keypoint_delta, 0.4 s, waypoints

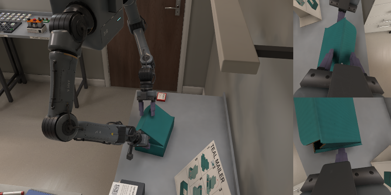R 9 1089 919, 44 82 36, 89 -35 -29, 0. L 8 1015 1078, 3 80 -59, -92 26 30, 54. Base. Camera 1169, 0 64 77, 100 0 0

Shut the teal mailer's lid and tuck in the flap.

R499505502500501498500501498 L499520502535500490520483495 B500500500
